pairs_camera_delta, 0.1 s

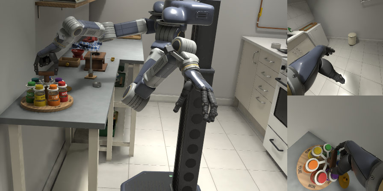R -432 -104 1379, -7 94 34, -100 -7 -2, 42, tips 9 9 124, 19 86 126, 6 45 62, -10 42 56, -22 41 51. L 146 54 953, -28 96 -3, -69 -18 70, 96, tips 15 12 123, 21 -106 124, 4 -106 125, -13 -107 122, -28 -104 102. Base. Camera 546, 7 -94 -34

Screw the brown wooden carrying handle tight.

R: position x=-1 y=-1 z=+1 rotation rx=+0.1 ry=+1.1 rz=+0.2 grip=-14 thumb thumb_x=+1 thumb_y=+6 thumb_z=+0 index index_x=+0 index_y=-4 index_z=+0 middle middle_x=+0 middle_y=+0 middle_z=+0 ring ring_x=+0 ring_y=+0 ring_z=+0 little little_x=+0 little_y=+0 little_z=+0 | L: position x=+0 y=+0 z=+0 rotation rx=+0.1 ry=+0.0 rz=+0.0 | base forward=+0 left=+0 turn_left=+0.0
